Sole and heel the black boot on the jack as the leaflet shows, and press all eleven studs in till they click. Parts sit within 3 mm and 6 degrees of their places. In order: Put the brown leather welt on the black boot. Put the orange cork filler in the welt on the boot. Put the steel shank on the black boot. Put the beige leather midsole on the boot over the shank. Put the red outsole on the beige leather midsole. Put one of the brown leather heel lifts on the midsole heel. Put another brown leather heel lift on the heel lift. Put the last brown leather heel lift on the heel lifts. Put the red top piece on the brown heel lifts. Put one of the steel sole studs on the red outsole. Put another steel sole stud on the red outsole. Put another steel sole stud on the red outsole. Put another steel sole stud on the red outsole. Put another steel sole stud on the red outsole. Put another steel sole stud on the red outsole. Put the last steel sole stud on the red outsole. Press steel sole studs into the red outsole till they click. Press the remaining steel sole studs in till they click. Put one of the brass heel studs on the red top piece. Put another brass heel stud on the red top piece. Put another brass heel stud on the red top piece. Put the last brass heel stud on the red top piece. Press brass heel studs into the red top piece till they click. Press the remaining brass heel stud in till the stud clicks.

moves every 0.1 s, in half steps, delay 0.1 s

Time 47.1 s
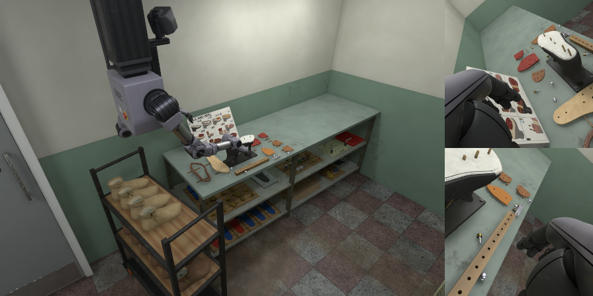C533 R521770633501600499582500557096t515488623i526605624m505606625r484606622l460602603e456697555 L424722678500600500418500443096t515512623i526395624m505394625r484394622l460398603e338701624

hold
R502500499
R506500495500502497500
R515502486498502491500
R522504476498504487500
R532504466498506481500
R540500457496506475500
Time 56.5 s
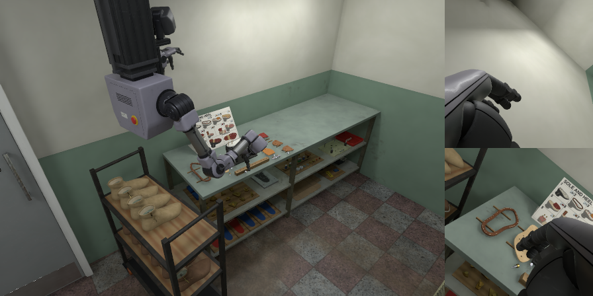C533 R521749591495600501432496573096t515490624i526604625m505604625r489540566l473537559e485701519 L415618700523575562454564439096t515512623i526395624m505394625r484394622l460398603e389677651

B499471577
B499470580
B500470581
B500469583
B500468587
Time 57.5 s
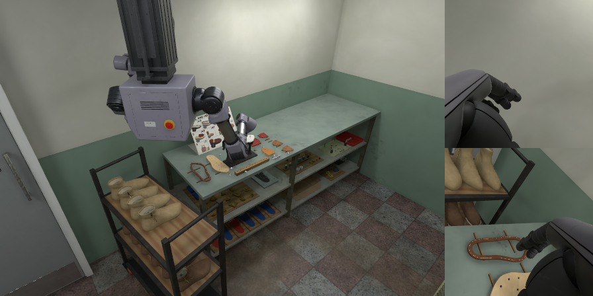C533 R505749634495600498403496524096t515490624i526604625m505604625r489540566l473537559e513701552 L356618668485575564494564424096t515512623i526395624m505394625r484394622l460398603e362677615

B500468586
B500469585
B499470580
B499472577
B499473574
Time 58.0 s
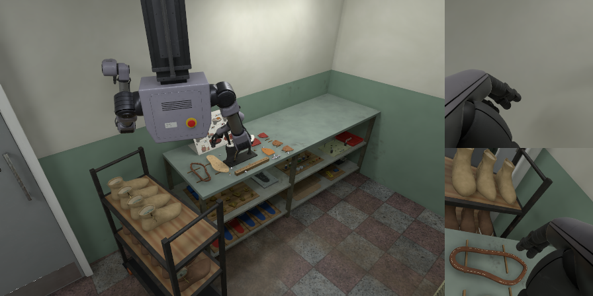C533 R487749652496600497400496493096t515490624i526604625m505604625r489540566l473537559e520701577 L335618639467575557518564425096t515512623i526395624m505394625r484394622l460398603e357677590

B499474570
B499476565
B499477561
B499480554
B499482550
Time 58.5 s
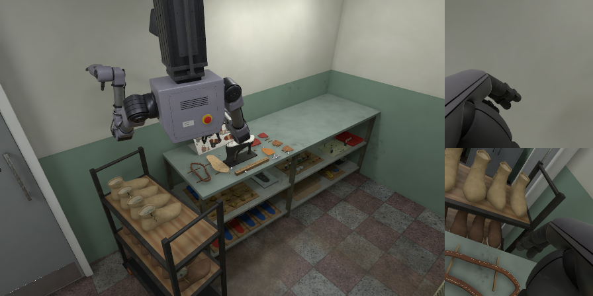C533 R468749662497600496405496468096t515490624i526604625m505604625r489540566l473537559e519701600 L324618611453575546536564432096t515512623i526395624m505394625r484394622l460398603e359677567

B499484543
B499487535
B499489529
B500492522
B500494516
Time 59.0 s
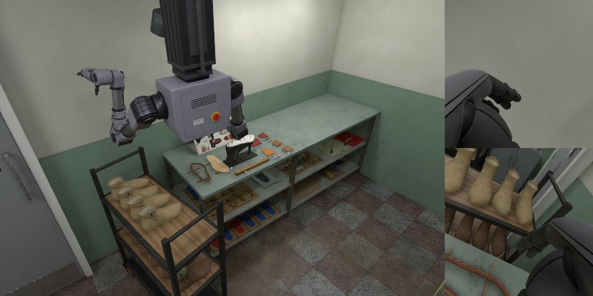C533 R459749665497600496410495457096t515490624i526604625m505604625r489540566l473537559e517701609 L322618597448575540544564437096t515512623i526395624m505394625r484394622l460398603e362677558

B500497508
hold
hold
hold
R500506500 L500506500
R500520500e500518500 L500520500e500520497
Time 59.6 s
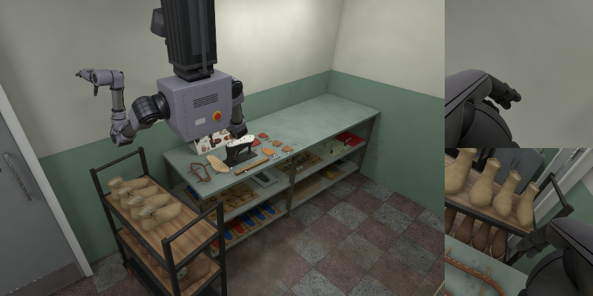C533 R458749666497600496411495455096t515490624i526604625m505604625r489540566l473537559e516701611 L322618595447575539545564438096t515512623i526395624m505394625r484394622l460398603e362677557

R500536500e500536500 L500536500e500536500
R500542500e500546500 L500542500e498542504
R500536500e501542502 L500536500e498536504
R500524500e500528500 L500526500e498526501
hold
